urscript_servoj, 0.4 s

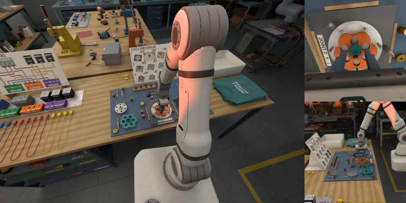R joints -4 24 131 0 25 -93, 449 27 61, 1 0 -100, 99 13 1, 44. Torso joints 544. Base. Head -6 52. Camera -2 142 708, 61 -7 -79, -11 -99 0
servoj([-0.0702, 0.4203, 2.2837, -0.0022, 0.4320, -1.6269])
rq_move(153)
set_torso([0.544])
set_base([0.000, 0.000, 0.0000])
set_head([-0.1124, 0.9056])

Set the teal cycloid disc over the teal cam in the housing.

servoj([-0.0718, 0.4007, 2.2830, -0.0021, 0.4531, -1.6254])
rq_move(61)
set_base([0.000, 0.000, -0.0002])
